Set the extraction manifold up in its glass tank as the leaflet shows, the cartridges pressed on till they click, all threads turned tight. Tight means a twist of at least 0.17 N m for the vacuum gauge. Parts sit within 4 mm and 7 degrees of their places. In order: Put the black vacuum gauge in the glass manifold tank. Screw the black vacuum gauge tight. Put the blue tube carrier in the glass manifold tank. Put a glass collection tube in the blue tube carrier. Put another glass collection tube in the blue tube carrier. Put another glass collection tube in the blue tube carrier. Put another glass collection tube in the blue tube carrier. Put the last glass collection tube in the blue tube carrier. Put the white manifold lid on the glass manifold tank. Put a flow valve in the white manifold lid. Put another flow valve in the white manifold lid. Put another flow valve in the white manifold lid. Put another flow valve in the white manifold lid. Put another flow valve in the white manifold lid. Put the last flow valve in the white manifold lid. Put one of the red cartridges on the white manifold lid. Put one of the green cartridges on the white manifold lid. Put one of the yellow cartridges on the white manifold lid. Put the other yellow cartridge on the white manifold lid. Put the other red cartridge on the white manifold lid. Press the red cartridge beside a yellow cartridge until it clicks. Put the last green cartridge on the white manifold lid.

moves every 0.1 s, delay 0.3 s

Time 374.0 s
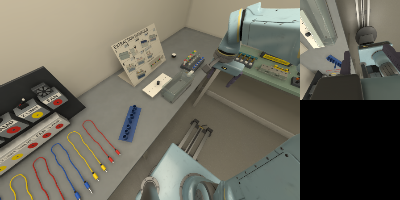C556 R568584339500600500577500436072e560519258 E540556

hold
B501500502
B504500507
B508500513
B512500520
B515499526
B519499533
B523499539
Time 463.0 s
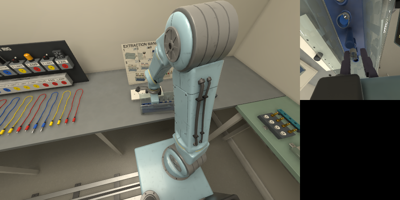C552 R505634355500600500511500401024e522521303 E485552

R522463507500499500500
R533469512
R542480515500499500500
R546491517500499500500
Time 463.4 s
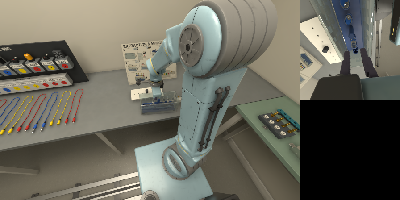C552 R508619357500600500511500401024e527518295 E485552

R548500517
R549504517500498499500
R550506517
R549507518500499500500
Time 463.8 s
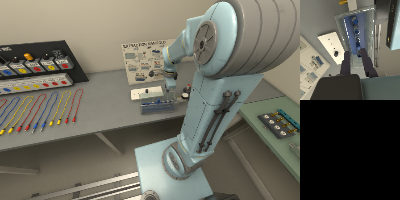C552 R527611363499600500513500401024e533517292 E485552

R548507517500499500500
R549507517
R548507517500499499500
R549507517500498499500
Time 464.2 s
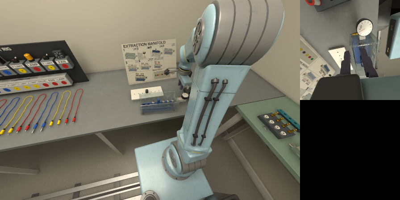C552 R549614371499600500515500401024e535519301 E485552

R548507517
R548507517500499500500
R549507517500499500500
R549507517500499500500
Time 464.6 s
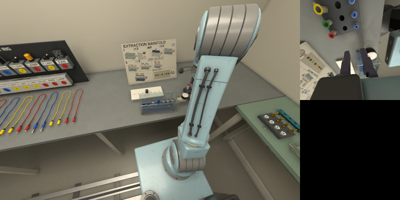C552 R571617378500600499518499402024e539523313 E485552

R548509517
R547514517501499500500
R537522513
R527528509500499499500
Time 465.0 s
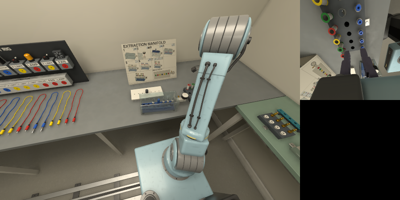C552 R592620386499600499519499402024e548530325 E485552

R514529505
R505524502
R499516500
R499511500
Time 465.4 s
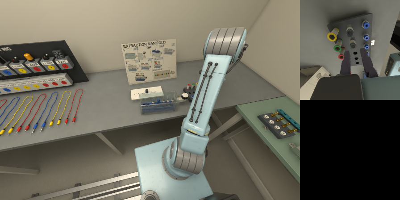C552 R607631391500600499521499402024e559539336 E485552

hold
hold
R500500500
hold
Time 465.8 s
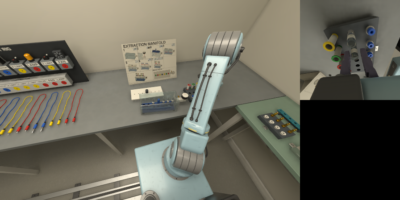C552 R607638391500600499521499402024e561543339 E485552

hold
R500500499
R500500498500500500489
hold
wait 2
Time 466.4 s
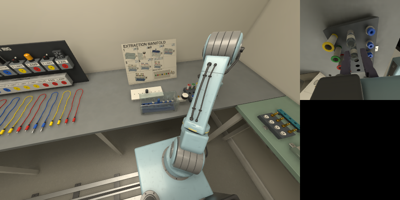C552 R607638391500600499521499402024e561543339 E485552

R500500500500500500496
hold
R500498500
R500489500
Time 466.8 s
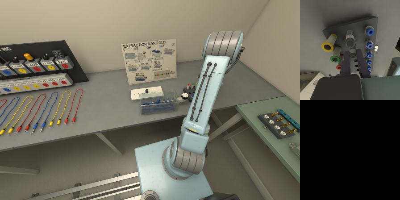C552 R607638391500600499521499402015e561543339 E485552

R500477500
R497463499
R492455497
R481456493
